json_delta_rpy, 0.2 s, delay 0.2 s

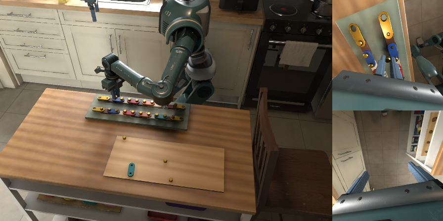R 525 -185 269, 0 0 -100, 0 100 0, 110. L 395 312 77, 0 0 -100, -67 -75 0, 15. Base. Camera 192 1400 1043, -3 -71 -71, -100 5 0

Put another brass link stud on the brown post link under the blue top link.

{"left": {"position": {"x": 0.7, "y": -1.2, "z": -5.1}, "grip": 0.00}}
